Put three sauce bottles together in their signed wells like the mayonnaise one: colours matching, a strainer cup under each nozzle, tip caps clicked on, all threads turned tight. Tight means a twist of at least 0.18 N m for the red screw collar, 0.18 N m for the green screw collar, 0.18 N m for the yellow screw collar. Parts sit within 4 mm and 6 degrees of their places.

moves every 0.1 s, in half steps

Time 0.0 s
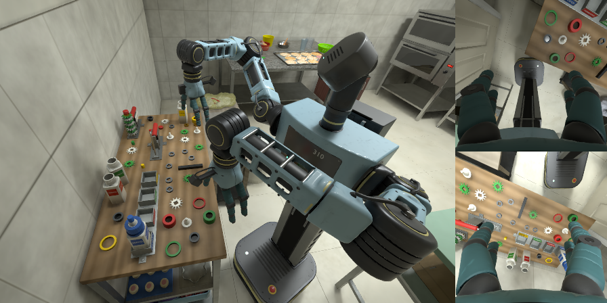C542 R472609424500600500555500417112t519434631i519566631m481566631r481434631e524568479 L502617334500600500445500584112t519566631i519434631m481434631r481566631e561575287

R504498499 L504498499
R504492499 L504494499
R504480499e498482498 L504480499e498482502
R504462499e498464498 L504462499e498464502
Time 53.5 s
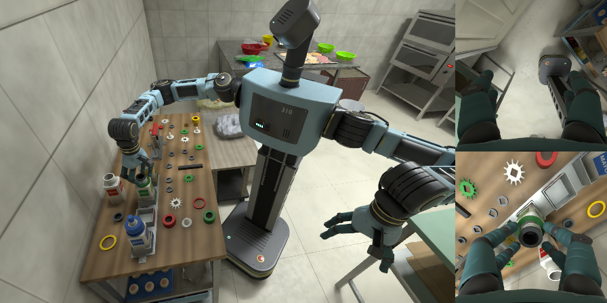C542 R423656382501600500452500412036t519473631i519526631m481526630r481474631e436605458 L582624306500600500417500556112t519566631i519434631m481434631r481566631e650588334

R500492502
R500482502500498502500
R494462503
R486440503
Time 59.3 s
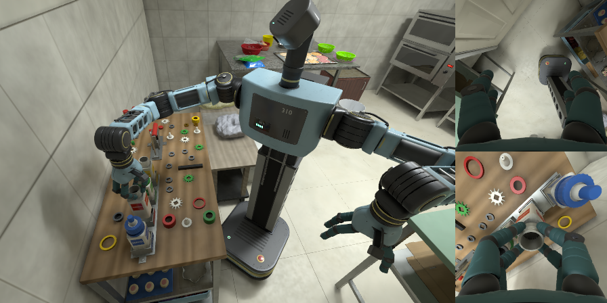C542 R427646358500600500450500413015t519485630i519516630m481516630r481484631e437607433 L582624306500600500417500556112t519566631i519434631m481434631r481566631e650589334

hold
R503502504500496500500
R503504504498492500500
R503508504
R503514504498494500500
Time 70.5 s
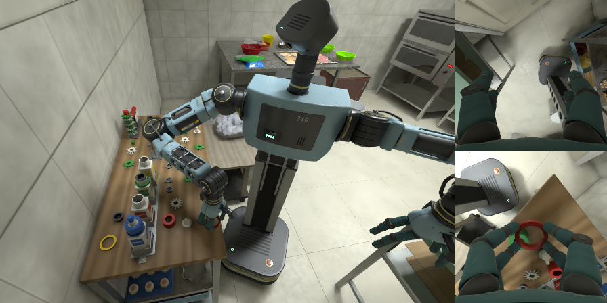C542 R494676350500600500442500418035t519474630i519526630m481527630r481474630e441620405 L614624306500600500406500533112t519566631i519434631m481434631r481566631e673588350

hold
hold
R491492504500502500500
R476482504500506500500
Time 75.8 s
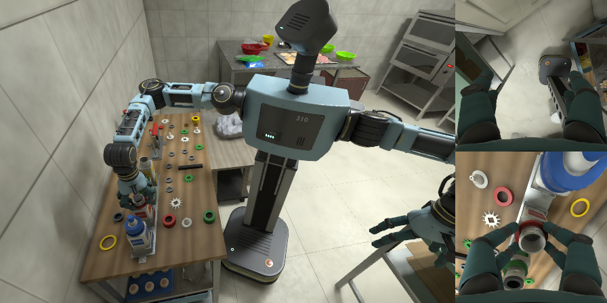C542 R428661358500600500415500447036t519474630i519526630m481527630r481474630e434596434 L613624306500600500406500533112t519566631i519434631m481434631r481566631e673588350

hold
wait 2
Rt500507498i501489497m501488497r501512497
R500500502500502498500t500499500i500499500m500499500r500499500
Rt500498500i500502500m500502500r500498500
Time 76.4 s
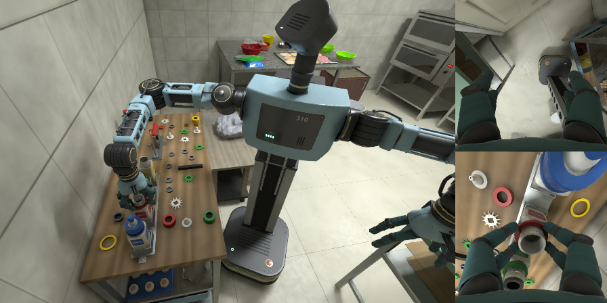C542 R428661358500600500415500447037t519473630i519527630m481528631r481474630e434596434 L613624306500600500406500533112t519566631i519434631m481434631r481566631e673588350

Rt500496500i500504500m500504500r500496500
Rt500494500i500506500m500506500r500494500
R502498502t500494500i500507500m500506500r500493500
R502486502t500496501i500505501m500503501r500495501
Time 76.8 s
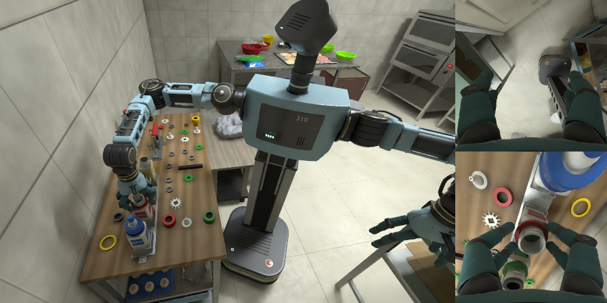C542 R428661358501600500415501447050t519467630i519533631m481534631r481467630e434596434 L613624306500600500406500533112t519566631i519434631m481434631r481566631e673588350

R502470502500502502500
R498442502500506502500i500501500
R496416503500510500500
R486398503500514500500
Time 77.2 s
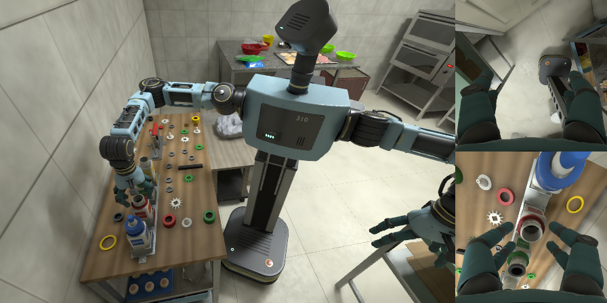C542 R427654358500600500414500450053t519466631i519535631m481534631r481465631e434595435 L613624306500600500406500533112t519566631i519434631m481434631r481566631e673588350

R472396503500514500500
R454410504500514500500
R436430504500514500500
R418456505500514500500
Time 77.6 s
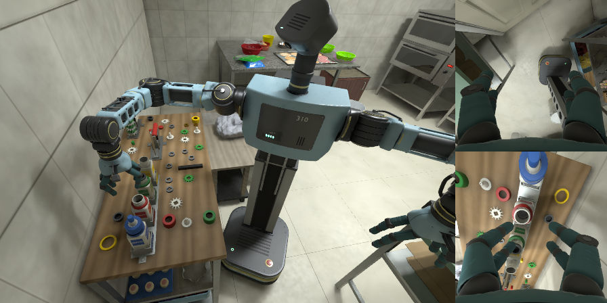C542 R421639359500600499410500456053t519466631i519535631m481534631r481465631e433594434 L613624306500600500406500533112t519566631i519434631m481434631r481566631e673588350

R407480505500514500500
R410510506500514500500
R420536504500514502500
R438566505500514502500
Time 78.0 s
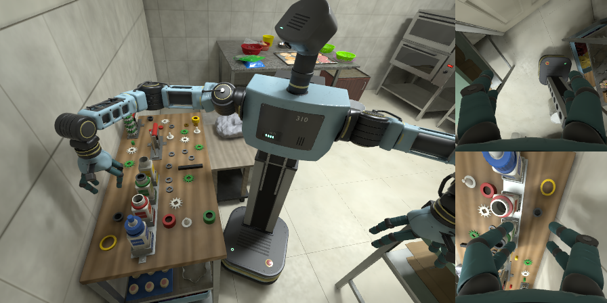C542 R406639359501600500406501465053t519466631i519535631m481534631r481465631e433596430 L613624306500600500406500533112t519566631i519434631m481434631r481566631e673588350

R454592504500514502500
R472616503500514502500e501516496
R486632503500514502500e501518494
R494636503500514502500
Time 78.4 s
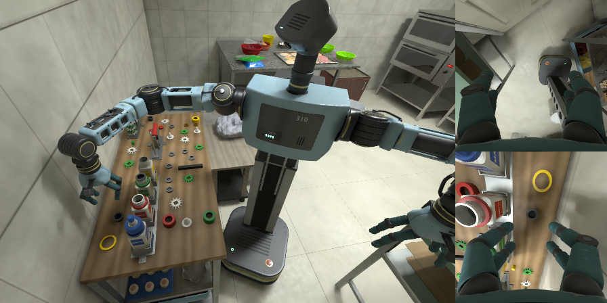C542 R401657359501600500404501472053t519466631i519535631m481534631r481465631e433598429 L613624306500600500406500533112t519566631i519434631m481434631r481566631e673588350

R499632504500514502500
R501616504498514502500
R503596504498514502500
R502568502498512502500
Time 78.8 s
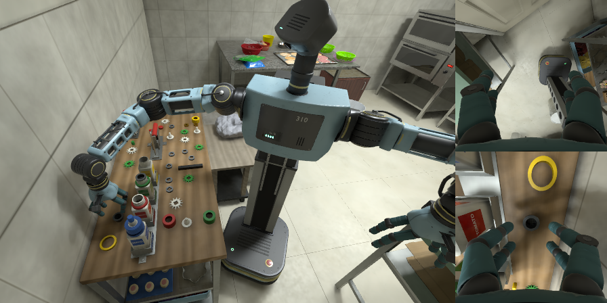C542 R400674359501600500402501479053t519466631i519535631m481534631r481465631e433603427 L613624306500600500406500533112t519566631i519434631m481434631r481566631e673588350

R504544501500510500500
R502524502
hold
hold
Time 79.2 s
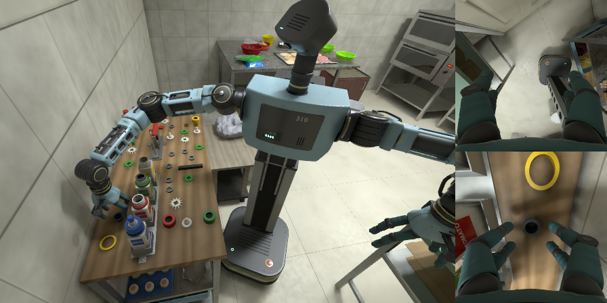C542 R400680359501600500401501483053t519466631i519535631m481534631r481465631e434605425 L613624306500600500406500533112t519566631i519434631m481434631r481566631e673588350

R502500502
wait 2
R502506502498500502500t500511500i500489500m500489500r500511500
R502516500t500504500i500494500m500493499r500506499
R502530502t500504500i500496500m500496500r500504500
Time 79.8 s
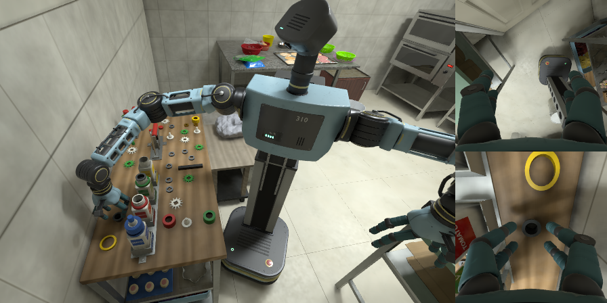C542 R401681359500600500401500483041t519472631i519529631m481528631r481471631e434605426 L613624306500600500406500533112t519566631i519434631m481434631r481566631e673588350

R500538502t500505500i500495500m500495500r500505500
R500538502t500505500m500496500
R500530502r500505500
R502520502t500506498i500490498m500489497r500510497
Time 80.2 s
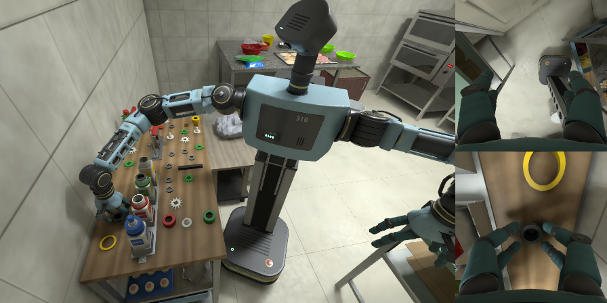C542 R400687359500600500401500483033t519476631i519525631m481524631r481475631e434607424 L613624306500600500406500533112t519566631i519434631m481434631r481566631e673588350

Rt500501500i500499500m500499500r500501500
hold
hold
hold
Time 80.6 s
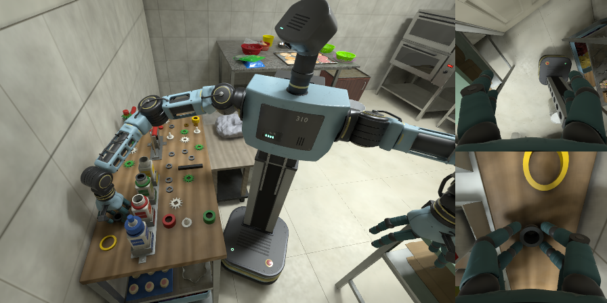C542 R401688359500600500401500483030t519477631i519523631m481523631r481477631e434608424 L613624306500600500406500533112t519566631i519434631m481434631r481566631e673588350

Rt500510500i500490500m500495500r500510500
R500498502500498500500
Rt500505500i500493500r500505500
Ri500501500
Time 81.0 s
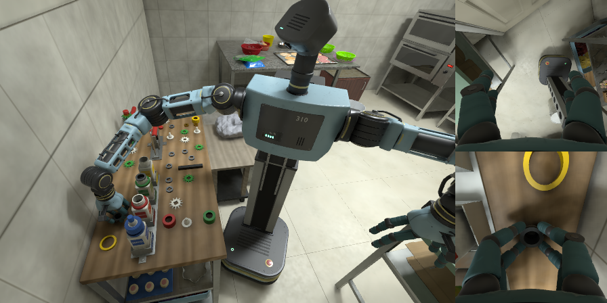C542 R400688359500600500402500482017t519484632i519518632m481519631r481482632e434608424 L613624306500600500406500533112t519566631i519434631m481434631r481566631e673588350

Rt500504498i500495498m500495498r500506498
R502496500t500508497i500490496m500490497r500512496
R502486500500496500500m500491497r500511496
R502470502500492500500i500490497
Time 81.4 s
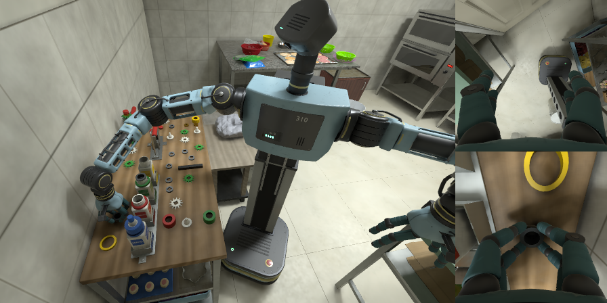C542 R401687359500600500402500481014t519486630i519517631m481518631r481484631e434608424 L613624306500600500406500533112t519566631i519434631m481434631r481566631e673588350

R500438502500486500500t499505499m500491497
R502408502500480500500
R505380503500476500500
R509364503500474500500i500489496m500490496r500510496
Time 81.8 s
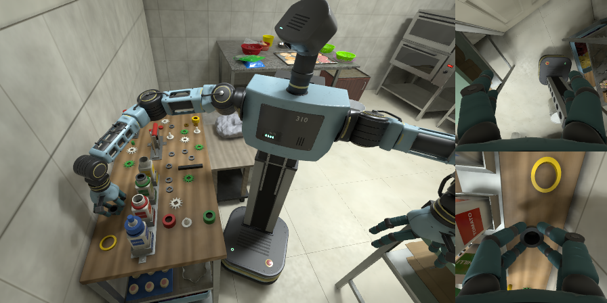C542 R401673359500600500404499471015t519486631i519517631m481518631r481484631e433603427 L613624306500600500406500533112t519566631i519434631m481434631r481566631e673588350

R521358502500474500500t500507497i500488496m500489496r500511496
R533362500500474500500t500508497i500487495m500487496r500512495
R551380501502474500500m500488496
R565404500502472500500
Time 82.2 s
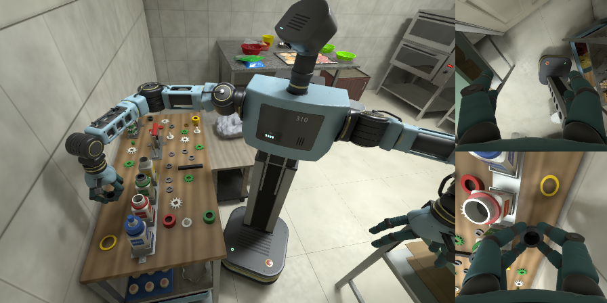C542 R405654359499600499409499459014t519486631i519516631m481518631r481485631e433597431 L613624306500600500406500533112t519566631i519434631m481434631r481566631e673588350

R584436501502472498500
R593464499500472498500
R595492499500474498500
R587508500500474498500
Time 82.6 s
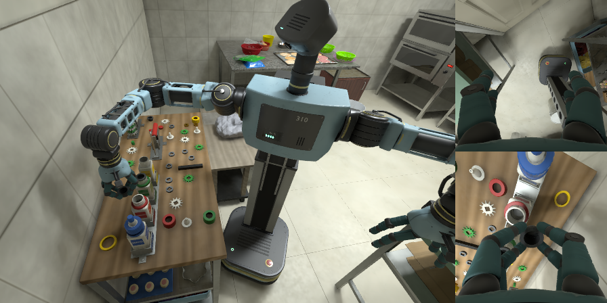C542 R420646359499600499417499444014t519486631i519516631m481518631r481485631e433594434 L613624306500600500406500533112t519566631i519434631m481434631r481566631e673588350

R567516500502478498500
R547514500502482498500
R527510501t499506498i500489496m500490497r500510497
Rt499504498i500491497m500492497r500508497
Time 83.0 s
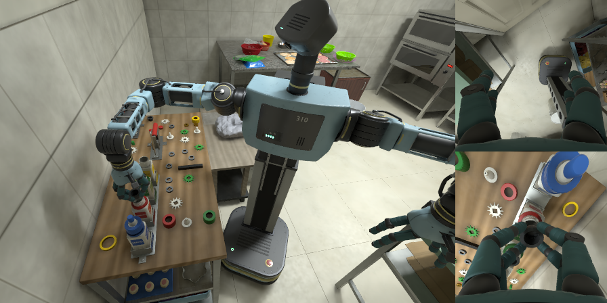C542 R427648358500600500422500437014t519486631i519516631m481518631r481485631e434594435 L613624306500600500406500533112t519566631i519434631m481434631r481566631e673588350

hold
hold
R502500502
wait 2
R502504502
R502508502498498500500
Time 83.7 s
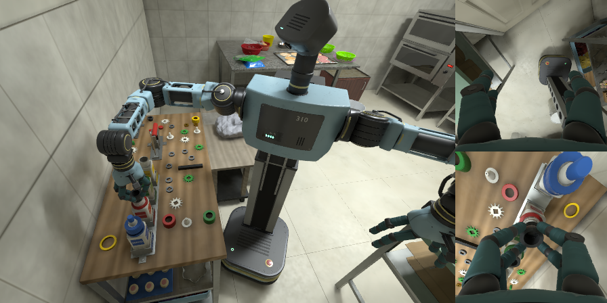C542 R428649358500600500423500436014t519485630i519516631m481518631r481484631e434594435 L613624306500600500406500533112t519566631i519434631m481434631r481566631e673588350

R502516502
R500522502
R500526502
R500526502
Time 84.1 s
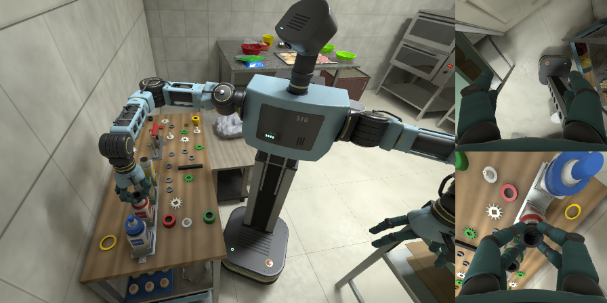C542 R428652358500600499423500436014t519485630i519516631m481518631r481484631e434595435 L613624306500600500406500533112t519566631i519434631m481434631r481566631e673588350

R500522502
R500518502
hold
R502506502
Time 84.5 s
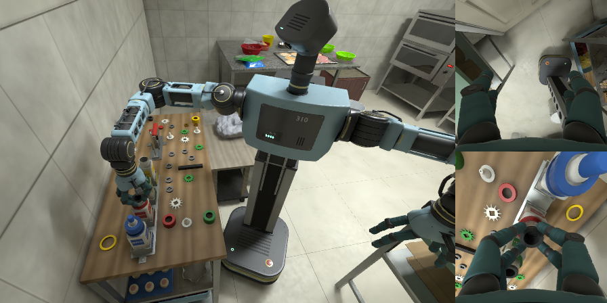C542 R428655358500600499423500436014t519485630i519516631m481518631r481484631e434595435 L613624306500600500406500533112t519566631i519434631m481434631r481566631e673588350

hold
Rt500506498i500489496m500490497r500510496
Rt500507498i500488495m500489496r500512496
Ri500487495m500488496
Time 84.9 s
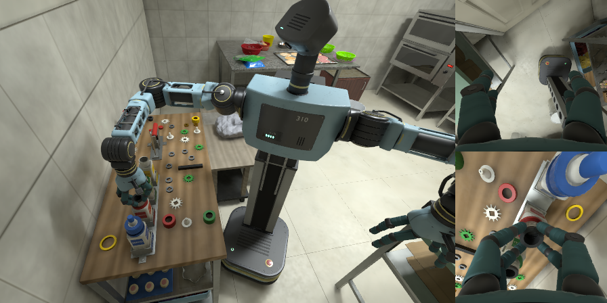C542 R428655358500600499423499436013t519486630i519516630m481518630r481485631e434595435 L613624306500600500406500533112t519566631i519434631m481434631r481566631e673588350

hold
hold
Rt500503499i500494498m500494498r500506498
Rt499500500i500501500m500501500r500500499
R500504502500498500500t500498500i500502500m500502500r500498500
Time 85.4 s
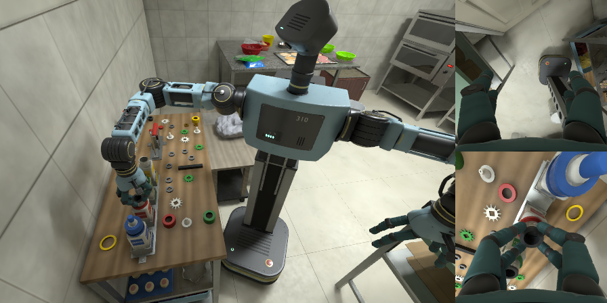C542 R428655358500600499423499436015t519485630i519517631m481519630r481484631e434595435 L613624306500600500406500533112t519566631i519434631m481434631r481566631e673588350

Rt500496500i500504500m500504500r500496500
R500502502t500488500i500510500m500510500r500489500
Rt500487500i500512500m500512500r500488500
Ri500509500m500508500r500491500
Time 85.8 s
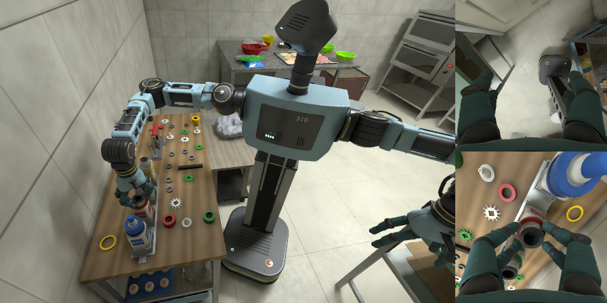C542 R428656358500600499424499435037t519474631i519527631m481528631r481474631e434595435 L613624306500600500406500533112t519566631i519434631m481434631r481566631e673588350

Rt500497500i500503500m500501500r500497500
R502486502500498500500
R502472502502492500500
R509450503502484500500
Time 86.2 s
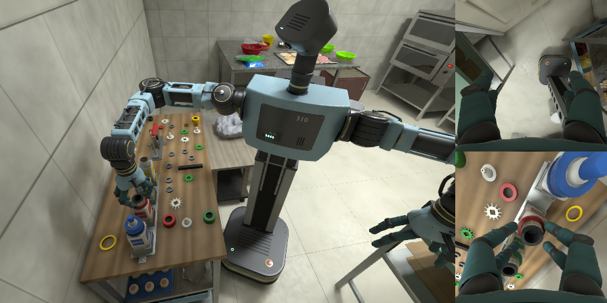C542 R428654358500600500425500433039t519472631i519528631m481528631r481472631e434595435 L613624306500600500406500533112t519566631i519434631m481434631r481566631e673588350

R518434501500478500500
R536434499500474500500
R555448500500472500500
R575478499500472500500
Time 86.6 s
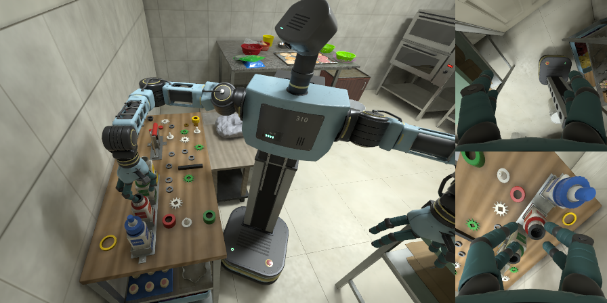C542 R434644358500600500436500424039t519472631i519528631m481528631r481472631e434594435 L613624306500600500406500533112t519566631i519434631m481434631r481566631e673588350

R591510498500470500500
R603542496500470500500
R609566494500470500500
R607584497500470498500e498528468
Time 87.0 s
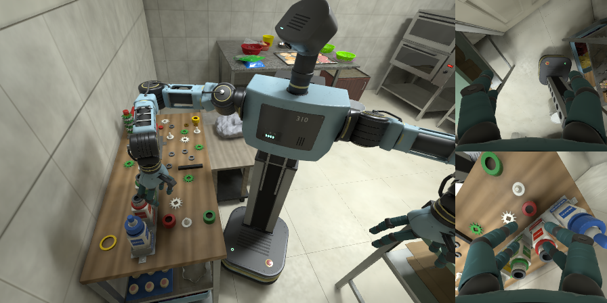C542 R450651357499600500449499414039t519472631i519528631m481528631r481472631e433596432 L613624306500600500406500533112t519566631i519434631m481434631r481566631e673588350

R603592496500472498500
R593596497500470498500
R581596498500470498500
R559590499500470500500
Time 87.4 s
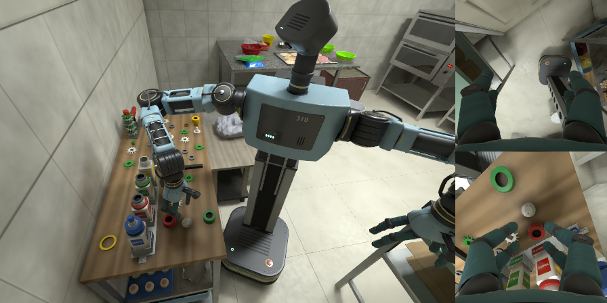C542 R464666356500600500464500407039t519472631i519528631m481528631r481472631e433603426 L613624306500600500406500533112t519566631i519434631m481434631r481566631e673588350

R541578501500472500500
R521558502500476500500
R511540502498480498500
R505522503
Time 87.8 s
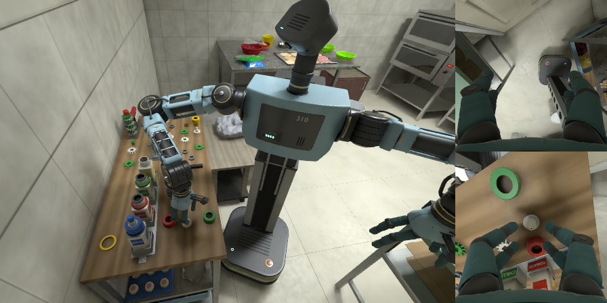C542 R468676356500600500476500403039t519472631i519528631m481527631r481472631e434608423 L613624306500600500406500533112t519566631i519434631m481434631r481566631e673588350

hold
R500504502500498500500
hold
hold
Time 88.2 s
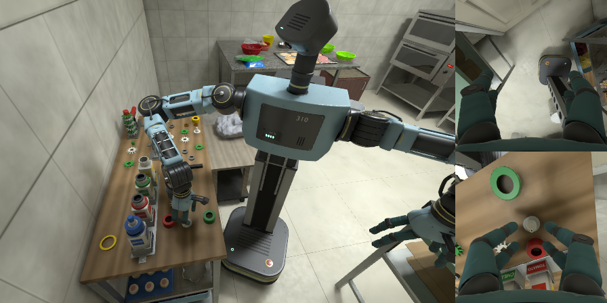C542 R468677356500600500478500402039t519472631i519528631m481527631r481472631e434608423 L613624306500600500406500533112t519566631i519434631m481434631r481566631e673588350

hold
hold
R498506500t500501500i500498500m500498500r500502500
R498518500t500506499i500490498m500490498r500510498
R498534500t500502500i500497500m500497500r500503500
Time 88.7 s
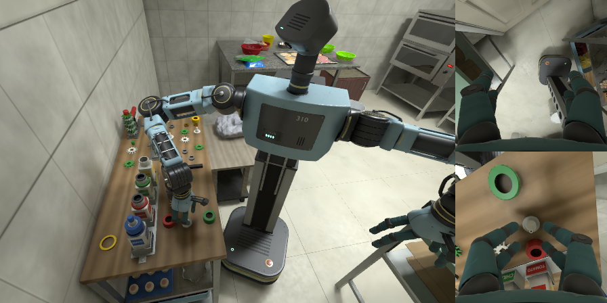C542 R468678356500600500478500402035t519474630i519526631m481525630r481475631e434608423 L613624306500600500406500533112t519566631i519434631m481434631r481566631e673588350

R498546502t500508498i500488497m500488497r500512497
R500554502t500501500i500498500m500498500r500502500
R500554502t500507498i500489497m500489497r500511497
R500548502t500497502i500506502m500506502r500494502
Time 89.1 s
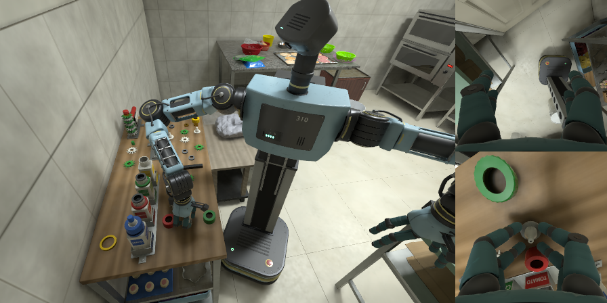C542 R467687356500600500478500402020t519480629i519516629m481516629r481484629e435611422 L613624306500600500406500533112t519566631i519434631m481434631r481566631e673588350

R500536502i500506502
R500522502
R500512502
hold
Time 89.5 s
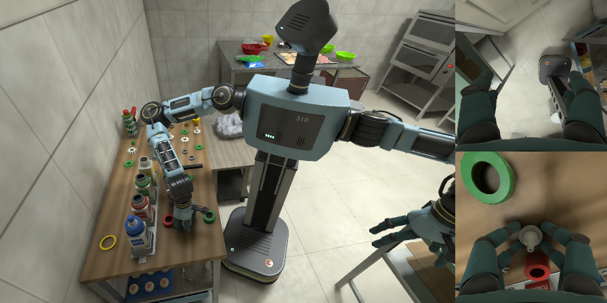C542 R467690356500600500478500402031t519476631i519523631m481524631r481476631e436613422 L613624306500600500406500533112t519566631i519434631m481434631r481566631e673588350

hold
hold
Rt500506500i500494500m500494500r500506500
R500502502500498500500t500504499i500496499m500496499r500504499
Rt500509497i500487496m500487496r500513496
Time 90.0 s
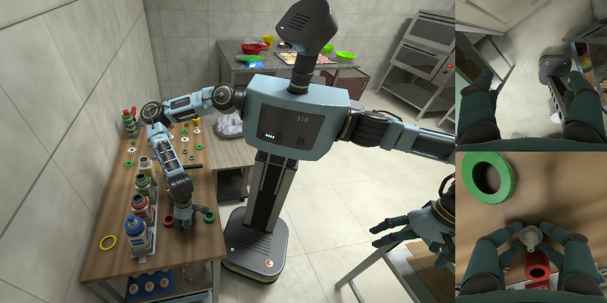C542 R467690356500600500478500402025t519479631i519521631m481521631r481479631e436613422 L613624306500600500406500533112t519566631i519434631m481434631r481566631e673588350

Rt500515495i500478492m500479492r500522492
Rt500515495i500477491m500477491r500523491
R500496502m500481492
R500486502498496500500
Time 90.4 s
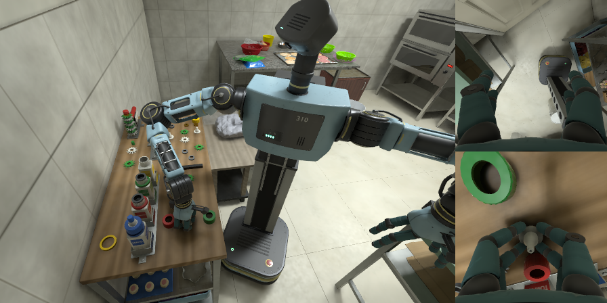C542 R467691356500600500479500402015t519484629i519515630m481515629r481484630e436613422 L613624306500600500406500533112t519566631i519434631m481434631r481566631e673588350

R498470502498492500500
R492438503500486500500i500481491
R486408503500480500500
R472382505500476500500
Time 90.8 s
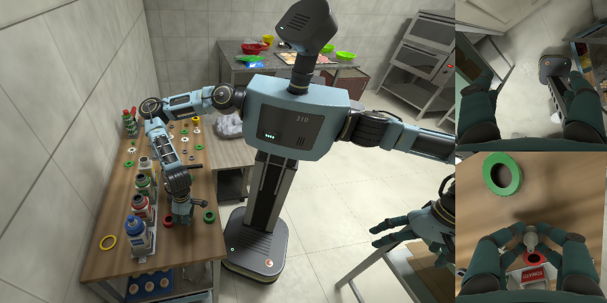C542 R466681356500600499487499401015t520485629i519515630m481515629r481484630e435610423 L613624306500600500406500533112t519566631i519434631m481434631r481566631e673588350

R460370505500474500500
R444364506500474500500
R432368506500472500500
R416378507500472500500
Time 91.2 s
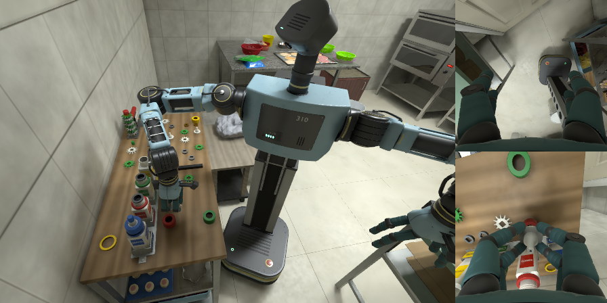C542 R459662356500600499499499400015t520485629i519515630m481515629r481484630e433601429 L613624306500600500406500533112t519566631i519434631m481434631r481566631e673588350

R402394510502472500500
R388422510502474502500
R382450509502474502500
R390478508500474502500
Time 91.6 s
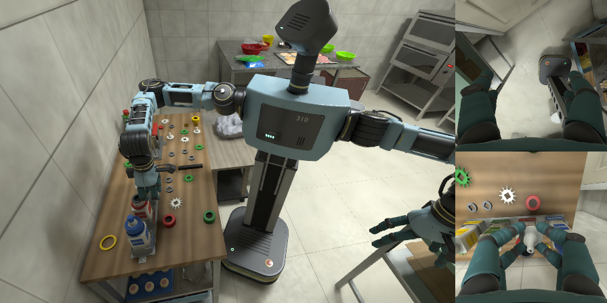C542 R442648357500600500514500401015t520485629i519515630m481515629r481484630e433595433 L613624306500600500406500533112t519566631i519434631m481434631r481566631e673588350

R404498509500474500500
R430508507500476500500
R452510507500482502500
R474506505
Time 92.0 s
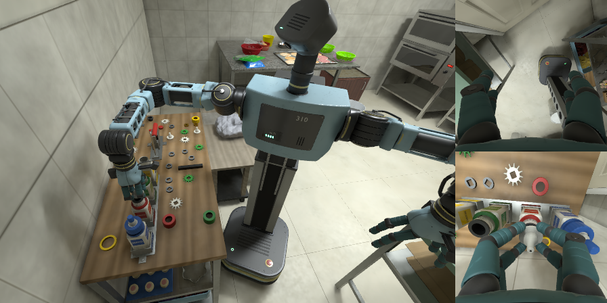C542 R428649358501600500528500404015t520485629i519515630m481515629r481484630e434594435 L613624306500600500406500533112t519566631i519434631m481434631r481566631e673588350

R488502502498494502500
R496500503
hold
hold
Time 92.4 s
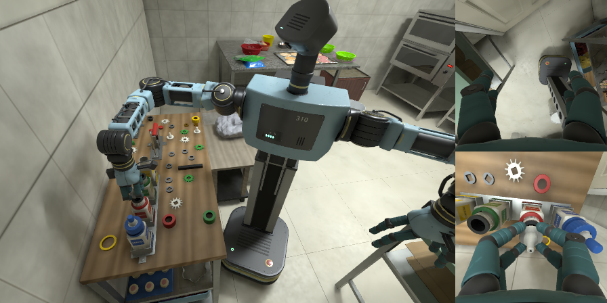C542 R427649358500600499530500405015t520485629i519515630m481515629r481484630e434594435 L613624306500600500406500533112t519566631i519434631m481434631r481566631e673588350

hold
R500500500
R500500498
R500504498
R502508500
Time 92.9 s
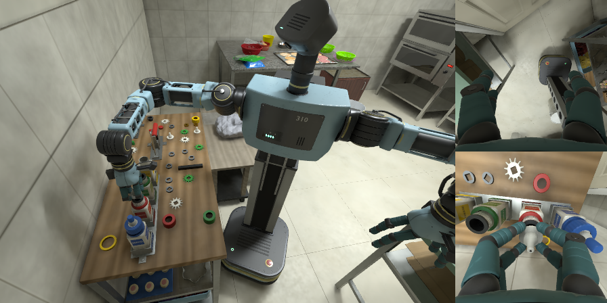C542 R427649358500600499530500405015t520485629i519515630m481515629r481484630e434594435 L613624306500600500406500533112t519566631i519434631m481434631r481566631e673588350

R502512502
R502516502
R500520502
R500522502
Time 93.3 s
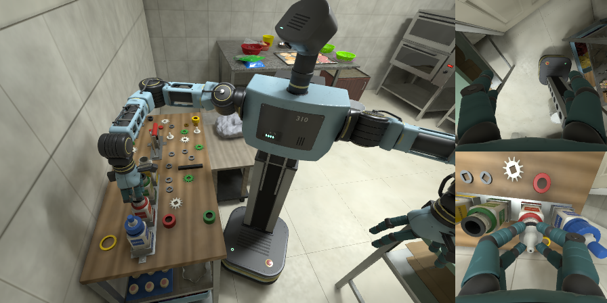C542 R427651358500600499530500405015t520485629i519515630m481515629r481484630e434595435 L613624306500600500406500533112t519566631i519434631m481434631r481566631e673588350

R500518502
R500512502
R500508502
hold
